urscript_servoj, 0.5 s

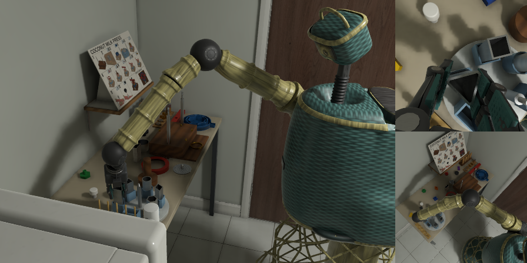R joints 123 -10 29 79 -48 -59 -53, 831 59 110, 12 -33 -94, -94 -34 0, 38. Torso joints 581. Camera 427 1236 1005, 7 -89 -46, -100 -9 2
servoj([2.1499, -0.1776, 0.5140, 1.3856, -0.8409, -1.0258, -0.9327])
rq_move(170)
set_torso([0.581])

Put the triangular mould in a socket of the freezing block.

servoj([2.1229, -0.1888, 0.4980, 1.3798, -0.8485, -1.0008, -0.9212])
rq_move(192)
